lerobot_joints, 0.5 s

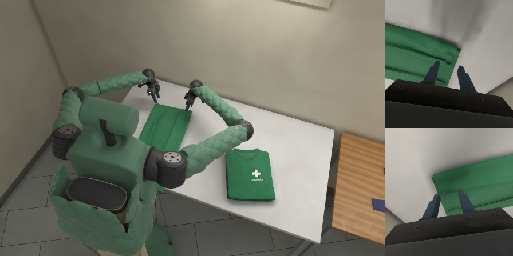R joints 67 33 -85 82 -95 72 -46, 848 -101 911, -8 25 -96, -100 -5 7, 44. L joints 62 33 -77 81 -100 76 -46, 860 126 910, -6 -24 -97, 100 0 -7, 44. Torso joints 850. Base. Camera -559 -487 2609, 58 14 -80, 27 -96 2
{"right_j1.pos": 67.0, "right_j2.pos": 32.7, "right_j3.pos": -84.6, "right_j4.pos": 81.7, "right_j5.pos": -95.0, "right_j6.pos": 72.4, "right_j7.pos": -46.0, "right_grip.pos": 40, "left_j1.pos": 62.3, "left_j2.pos": 33.2, "left_j3.pos": -76.6, "left_j4.pos": 80.8, "left_j5.pos": -100.0, "left_j6.pos": 76.3, "left_j7.pos": -45.5, "left_grip.pos": 40, "t1.pos": 849.7, "forward.pos": 0.0, "left.pos": 0.0, "turn_left.pos": 0.0}

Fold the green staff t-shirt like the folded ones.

{"right_j1.pos": 66.9, "right_j2.pos": 31.4, "right_j3.pos": -84.1, "right_j4.pos": 78.8, "right_j5.pos": -94.8, "right_j6.pos": 71.7, "right_j7.pos": -44.9, "right_grip.pos": 40, "left_j1.pos": 62.1, "left_j2.pos": 33.4, "left_j3.pos": -76.3, "left_j4.pos": 80.9, "left_j5.pos": -99.6, "left_j6.pos": 76.0, "left_j7.pos": -45.8, "left_grip.pos": 40, "t1.pos": 849.8, "forward.pos": 0.0, "left.pos": 0.0, "turn_left.pos": 0.0}
